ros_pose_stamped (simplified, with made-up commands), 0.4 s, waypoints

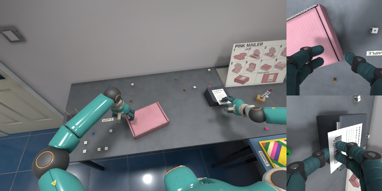R 421 -496 83, 69 -15 -70, 69 -14 71, 5, tips 0 -12 146, 12 10 147, -12 9 147. L 527 109 142, 0 -8 -100, 37 92 -8, 35, tips 0 27 145, 12 -25 147, -12 -26 147. Base. Camera 166 102 848, 54 -16 -83, -35 -93 -5
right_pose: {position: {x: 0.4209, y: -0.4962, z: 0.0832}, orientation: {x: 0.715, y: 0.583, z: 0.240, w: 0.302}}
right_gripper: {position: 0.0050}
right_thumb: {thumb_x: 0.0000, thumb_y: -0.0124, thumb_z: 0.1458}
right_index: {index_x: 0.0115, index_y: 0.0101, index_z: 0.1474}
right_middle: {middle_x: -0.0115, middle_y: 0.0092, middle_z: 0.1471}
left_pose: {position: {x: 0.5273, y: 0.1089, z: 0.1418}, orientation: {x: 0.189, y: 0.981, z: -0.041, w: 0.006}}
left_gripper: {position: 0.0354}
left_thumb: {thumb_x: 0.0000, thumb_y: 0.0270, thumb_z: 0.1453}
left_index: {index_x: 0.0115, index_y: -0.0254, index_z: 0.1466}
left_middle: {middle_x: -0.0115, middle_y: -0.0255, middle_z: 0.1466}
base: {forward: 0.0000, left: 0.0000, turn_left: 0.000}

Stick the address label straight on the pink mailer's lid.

right_pose: {position: {x: 0.4210, y: -0.4962, z: 0.0822}, orientation: {x: 0.716, y: 0.583, z: 0.239, w: 0.301}}
right_gripper: {position: 0.0005}
right_thumb: {thumb_x: 0.0000, thumb_y: -0.0074, thumb_z: 0.1439}
right_index: {index_x: 0.0115, index_y: 0.0045, index_z: 0.1458}
right_middle: {middle_x: -0.0115, middle_y: 0.0077, middle_z: 0.1464}
left_pose: {position: {x: 0.5274, y: 0.1088, z: 0.1418}, orientation: {x: 0.189, y: 0.981, z: -0.041, w: 0.006}}
left_gripper: {position: 0.0359}
left_thumb: {thumb_x: 0.0000, thumb_y: 0.0273, thumb_z: 0.1453}
left_index: {index_x: 0.0115, index_y: -0.0258, index_z: 0.1467}
left_middle: {middle_x: -0.0115, middle_y: -0.0257, middle_z: 0.1467}
base: {forward: 0.0002, left: 0.0001, turn_left: 0.000}
